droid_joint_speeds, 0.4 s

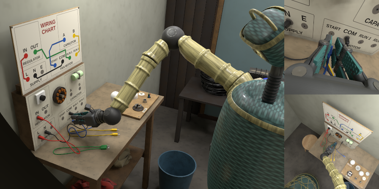R joints 113 13 44 105 22 62 127, 889 42 87, 92 7 -38, 8 -100 1, 11. Torso joints 569. Camera 14 937 907, 43 -77 -48, -86 -51 5

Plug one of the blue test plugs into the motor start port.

[-0.03, 0.01, 0.00, -0.06, -0.07, -0.11, -0.01, 1.00, -0.001]
